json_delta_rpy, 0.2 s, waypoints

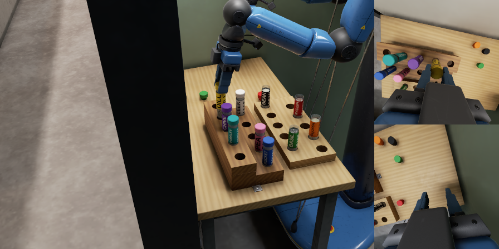R 342 -256 174, 29 -4 -96, -15 -99 0, 44. L 525 129 202, 22 -1 -98, -3 -100 1, 29. Base. Camera 808 1117 832, -14 -79 -60, -97 23 -8

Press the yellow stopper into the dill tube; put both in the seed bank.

{"right": {"position": {"x": -0.2, "y": -0.2, "z": -0.1}}, "left": {"position": {"x": 0.0, "y": 0.0, "z": -1.0}, "grip": 0.21}, "base": {"forward": -0.1, "left": 0.0, "turn_left": 0.0}}
